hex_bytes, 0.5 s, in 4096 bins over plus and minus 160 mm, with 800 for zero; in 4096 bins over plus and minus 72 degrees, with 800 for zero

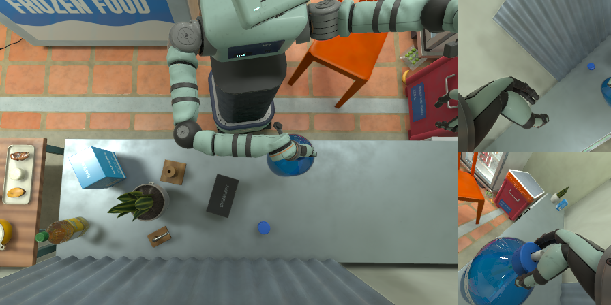R 236 957 116, -1 100 0, 100 1 -6, 64, tips 13 1 104, 18 77 105, 4 77 105. L 486 617 165, 0 100 0, -4 0 100, 32, tips 13 -17 104, 18 -62 105, 4 -62 105. Base. Camera 1941, -1 99 12, 100 1 0

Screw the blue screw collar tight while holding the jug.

7FB8087FE7FC8041CA3408008008008008008008008008007FB8008018008008009B3800800800800800800800800800800800800
